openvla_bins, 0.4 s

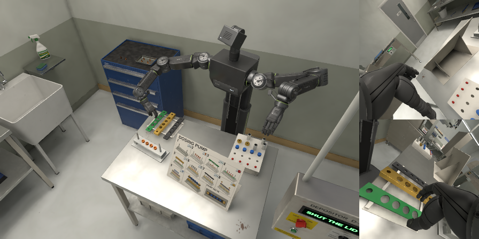R -200 -36 1729, 7 69 72, 74 45 -50, 51, tips 13 7 104, 20 71 105, 6 71 105, -9 34 55, -18 33 49. L 449 35 1174, 5 69 72, 64 -58 50, 81, tips 13 10 103, 18 -89 104, 3 -90 105, -11 -90 102, -24 -88 86. Base. Camera 2197, -5 -69 -72

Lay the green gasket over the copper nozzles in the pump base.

140 140 144 126 109 110 163 128 128 128 128 128 128 128 128 128 128 128 128 128 128 128 128 128 128 128 128 128 255 128 128 128 128 128 128 128 128 128 128 128 128 128 128 128 128 128 128
